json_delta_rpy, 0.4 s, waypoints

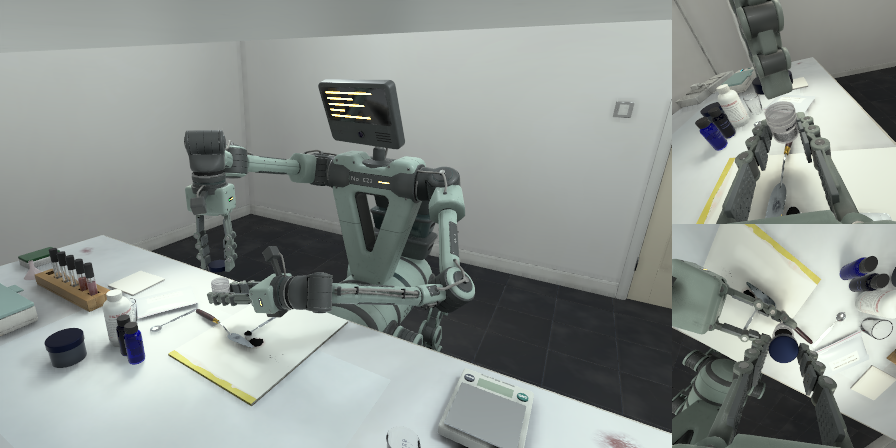R 670 -79 162, 0 0 -100, 34 -94 -1, 41. L 670 -71 86, 8 -96 -26, -100 -8 -1, 34. Camera 1196 527 519, -81 -49 -34, -52 85 1

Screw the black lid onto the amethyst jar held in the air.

{"right": {"position": {"x": 1.8, "y": -0.4, "z": -10.4}, "grip": 0.24}, "left": {"position": {"x": 0.1, "y": 0.1, "z": 0.0}, "rotation": {"roll": 0.0, "pitch": 0.0, "yaw": 0.1}, "grip": 0.19}}
